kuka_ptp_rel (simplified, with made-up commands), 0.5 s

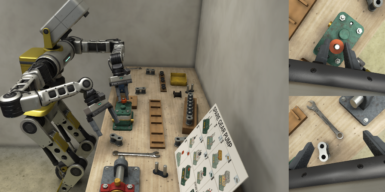R joints 106 90 -101 129 -120 80 69, 415 -410 133, 52 -27 -81, -46 -89 0, 110. L joints 91 5 -84 90 -101 72 24, 440 -136 129, 23 -39 -89, -88 -47 -1, 31. Torso joints 346. Base. Camera 642 -1411 826, -6 88 -47, 100 8 2

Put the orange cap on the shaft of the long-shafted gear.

R: GRIP(110.0)
L: PTP_REL {A1 -1.05, A2 0.08, A3 -0.87, A4 -0.03, A5 -1.03, A6 -0.99, A7 -0.01}
L: GRIP(0.1)
